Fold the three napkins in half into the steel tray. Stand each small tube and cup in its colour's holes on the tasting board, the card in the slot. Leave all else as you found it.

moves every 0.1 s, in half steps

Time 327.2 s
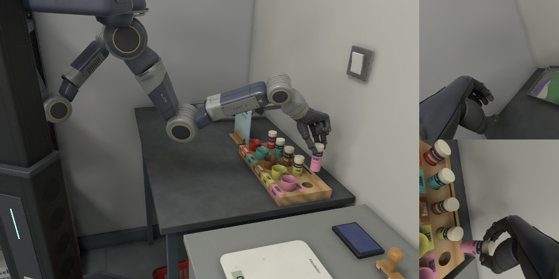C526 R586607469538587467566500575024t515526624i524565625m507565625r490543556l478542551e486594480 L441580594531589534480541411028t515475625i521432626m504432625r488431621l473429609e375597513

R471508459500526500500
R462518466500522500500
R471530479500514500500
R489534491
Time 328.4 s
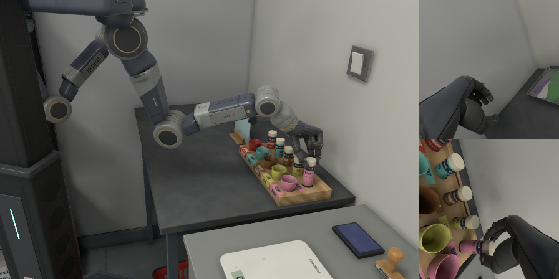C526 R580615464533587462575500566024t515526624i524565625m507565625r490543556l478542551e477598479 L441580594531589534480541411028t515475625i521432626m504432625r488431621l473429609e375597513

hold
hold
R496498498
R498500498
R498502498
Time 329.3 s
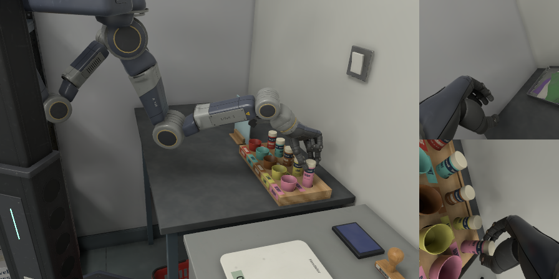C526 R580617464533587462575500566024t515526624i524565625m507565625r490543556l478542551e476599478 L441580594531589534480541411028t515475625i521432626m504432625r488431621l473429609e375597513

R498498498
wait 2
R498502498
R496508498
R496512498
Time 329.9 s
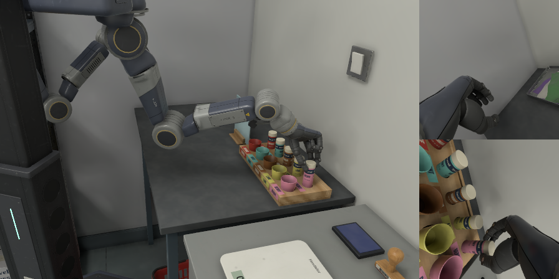C526 R580618464533587462575500566024t515526624i524565625m507565625r490543556l478542551e475599478 L441580594531589534480541411028t515475625i521432626m504432625r488431621l473429609e375597513

R498510500
R498510498
R496510498
hold
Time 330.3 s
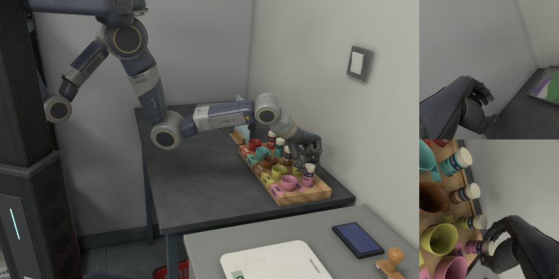C526 R580621464533587462575500566024t515526624i524565625m507565625r490543556l478542551e474599478 L441580594531589534480541411028t515475625i521432626m504432625r488431621l473429609e375597513

hold
hold
Rt500505499i500498500m499497499
Rt501500500i500499500m500499500
Rt500498500i500501500m500501500
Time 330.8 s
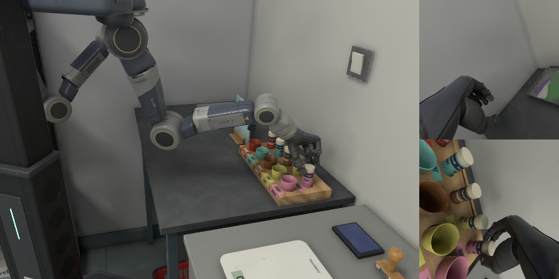C526 R580621464533587462575500566025t515525624i524565625m506566625r490543556l478542551e474599478 L441580594531589534480541411028t515475625i521432626m504432625r488431621l473429609e375597513

R498498498t500497500i500503500m501503500
Rt500497500i500504500m500504500
Rt500494500i500508500m500508500r500499502l500499501
Ri500507500r500496504l501497503
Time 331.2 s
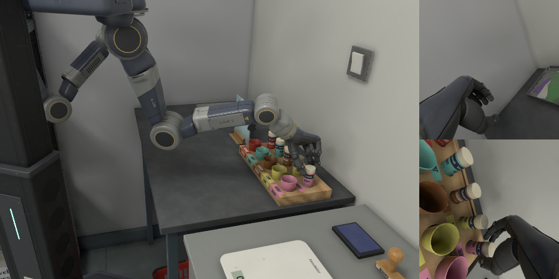C526 R580621464533587462575500566034t515521624i524570625m507571625r490543556l478542551e474599478 L441580594531589534480541411028t515475625i521432626m504432625r488431621l473429609e375597513

Rt500497500r500499505l500499504
Rr500499503l500499503
Rr499501504l501499505
Rl501499504
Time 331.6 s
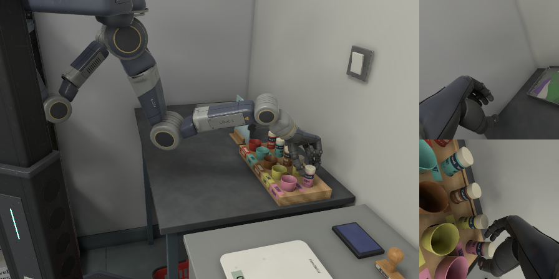C526 R580621464533587462575500566042t515518624i524575625m507575625r490541561l478539556e474599478 L441580594531589534480541411028t515475625i521432626m504432625r488431621l473429609e375597513

Rr500501503l501500504
Rr500500502l500500502
hold
R498490498r500499501
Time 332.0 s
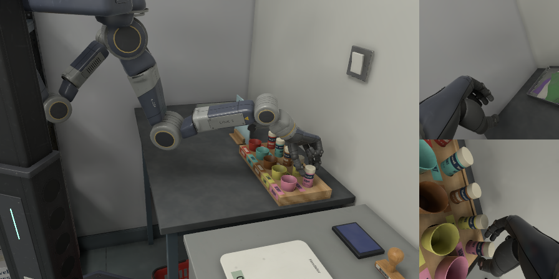C526 R580621464533587462575500566042t515518624i524575625m507575625r490541565l479539560e474599478 L441580594531589534480541411028t515475625i521432626m504432625r488431621l473429609e375597513

R498474498
R498462498r500499501
R498460498
R498468500
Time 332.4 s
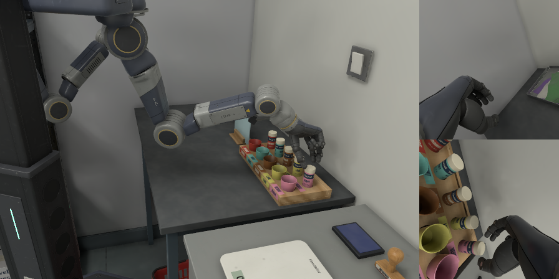C526 R580614464533587462575500566042t515518624i524575625m507575625r490540566l479539560e477598479 L441580594531589534480541411028t515475625i521432626m504432625r488431621l473429609e375597513

R498484500
R498494498
hold
hold
R485484526504504504500t500502500i500499500m500499500
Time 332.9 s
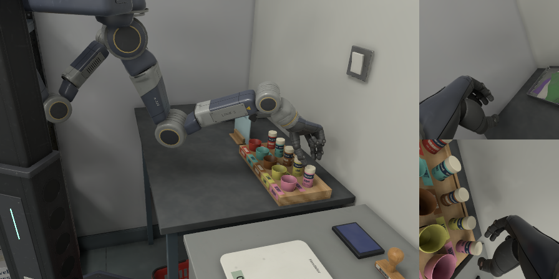C526 R580613464533587462575500566042t515518624i524575625m507575625r490540566l479539560e478598479 L441580594531589534480541411028t515475625i521432626m504432625r488431621l473429609e375597513

R472472556511508507500t500507499i499497500m499497499r500500499l500500499
R468466566513510509500t500503500i500497500m500497500r501500500l501500500
R467466564513510509500t500503500i500498500m500498500r501500500
R467466564513510509500t500509498i500495499m500495499r500500498l500501498
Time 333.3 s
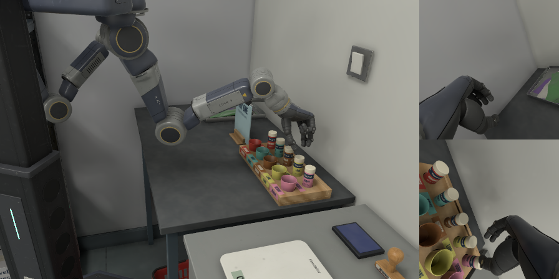C526 R574607478526591468580499560034t515522624i524572625m506572625r491540566l479539560e476598483 L441580594531589534480541411028t515475625i521432626m504432625r488431621l473429609e375597513

R468466566513510509500t500501500i500499500m500499500r499500500l500501500e500492530
R464470571513510507500t500506499i500496499m500496499r499500499l500500499
R461474577515512506500t500496501i500501501m500501501r500500501l500500501
R459474579515514508500r500500501
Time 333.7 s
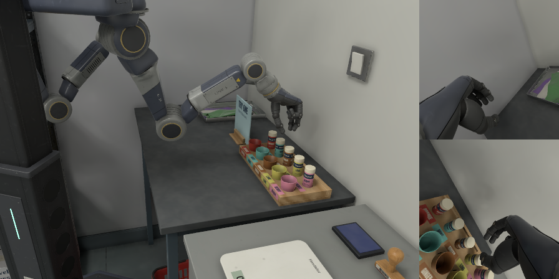C526 R566601494518595476585497553026t515528623i524568625m506569625r490540565l479539559e475597488 L441580594531589534480541411028t515475625i521432626m504432625r488431621l473429609e375597513

R459474579515514508500l500500501
R459476579515512506500
R459476579515512506500
R459474579515514506500
